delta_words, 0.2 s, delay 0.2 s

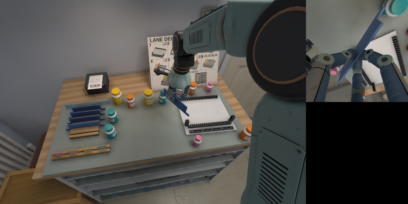R 97 489 438, -3 100 -2, 78 4 63, 1, tips 0 -10 147, 6 5 146, -6 5 146. Base. Head -9 50. Camera 1518, 0 76 65, 100 0 0

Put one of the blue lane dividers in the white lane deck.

R right 100 down 10 away 21 cw 17 close 1t500511494i488492492m512492492 B500500500
